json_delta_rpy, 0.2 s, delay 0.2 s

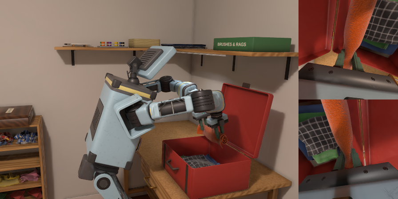R 541 -213 260, 27 2 -96, 96 7 27, 21. L 530 -43 257, 26 2 -97, -96 -8 -26, 22. Base. Camera -246 -1461 767, 27 94 -21, 96 -27 2

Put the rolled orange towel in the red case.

{"right": {"position": {"x": 8.3, "y": -1.9, "z": -17.3}, "rotation": {"roll": 0.2, "pitch": -0.6, "yaw": -0.1}, "grip": 0.16}, "left": {"position": {"x": 9.3, "y": -1.7, "z": -17.0}, "rotation": {"roll": 0.0, "pitch": -0.7, "yaw": 0.0}, "grip": 0.17}}
